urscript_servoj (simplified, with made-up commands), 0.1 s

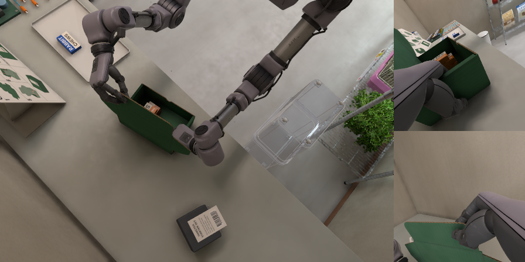R joints 40 -2 92 47 -76 20, 669 -67 1138, 4 83 -56, 96 12 25, 0, tips 15 38 124, 21 50 126, 5 49 124, -11 48 121, -28 48 109. L joints 39 -4 64 42 -102 -74, 564 108 867, -12 -11 -99, -3 99 -11, 3, tips 17 -39 122, 21 -58 125, 5 -56 124, -12 -55 121, -30 -57 109. Torso joints 477. Base. Camera 874 239 1961, -31 -9 -95, -62 77 13
right: servoj([0.7027, -0.0394, 1.6137, 0.8211, -1.3245, 0.3563])
right: rq_move(255)
right: set_thumb([0.015, 0.038, 0.124])
right: set_index([0.021, 0.050, 0.126])
right: set_middle([0.005, 0.049, 0.124])
right: set_ring([-0.011, 0.048, 0.121])
right: set_little([-0.028, 0.048, 0.109])
left: servoj([0.6804, -0.0674, 1.1092, 0.7273, -1.7828, -1.2954])
left: rq_move(247)
left: set_thumb([0.017, -0.039, 0.122])
left: set_index([0.021, -0.058, 0.125])
left: set_middle([0.005, -0.056, 0.124])
left: set_ring([-0.012, -0.055, 0.121])
left: set_little([-0.030, -0.057, 0.109])
set_torso([0.477])
set_base([0.000, 0.000, 0.0000])

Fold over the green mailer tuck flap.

right: servoj([0.6004, -0.0200, 1.6878, 0.9346, -1.1454, 0.1511])
right: set_thumb([0.019, 0.069, 0.108])
right: set_index([0.019, 0.030, 0.116])
right: set_middle([0.005, 0.043, 0.121])
right: set_ring([-0.011, 0.046, 0.120])
left: servoj([0.6725, -0.0672, 1.1083, 0.7224, -1.7788, -1.2972])
left: rq_move(255)
left: set_thumb([0.020, -0.062, 0.112])
left: set_index([0.020, -0.045, 0.120])
left: set_middle([0.005, -0.046, 0.119])
left: set_ring([-0.011, -0.052, 0.120])
left: set_little([-0.031, -0.057, 0.109])
set_base([0.000, 0.000, 0.0001])
